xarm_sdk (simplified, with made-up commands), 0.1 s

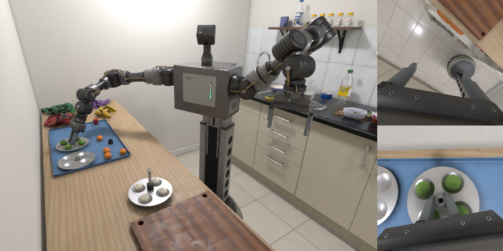R 593 -582 31, 49 -8 -87, -16 -99 0, 26. L 388 527 320, 0 0 -100, 0 -100 0, 110. Base. Camera 1187 655 643, -76 -52 -39, -57 82 0
right.set_servo_cartesian([592.9, -582.1, 31.5, 179.8, -30.1, -9.1])
right.set_gripper_position(200)
left.set_servo_cartesian([387.8, 527.2, 320.0, 180.0, 0.0, 0.0])
left.set_gripper_position(850)
base.move(0.0, 0.0, 0.0)

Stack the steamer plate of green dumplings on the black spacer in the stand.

right.set_servo_cartesian([593.0, -582.1, 41.3, 179.8, -30.1, -9.1])
right.set_gripper_position(161)
left.set_servo_cartesian([387.9, 527.3, 319.9, 180.0, 0.0, 0.0])
